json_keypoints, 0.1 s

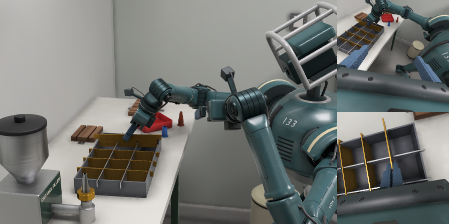R 555 -277 72, 54 -16 -83, -28 -96 0, 2. L 349 146 294, 1 -90 -45, -100 1 -5, 110. Base. Camera 674 1238 713, -16 -93 -34, -99 17 1
{"right": {"points": [490.9, -258.1, 171.2, 558.3, -266.2, 71.6, 552.0, -287.5, 71.6]}, "left": {"points": [348.1, 253.7, 347.4, 284.4, 146.9, 291.0, 414.3, 145.5, 297.1]}, "base": [0.0, 0.0, 0.000]}

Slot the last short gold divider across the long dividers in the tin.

{"right": {"points": [490.0, -258.0, 164.6, 557.9, -267.1, 65.6, 552.2, -286.6, 65.5]}, "left": {"points": [348.2, 253.6, 347.4, 284.5, 146.9, 290.9, 414.4, 145.4, 297.0]}, "base": [0.1, -0.1, 0.000]}
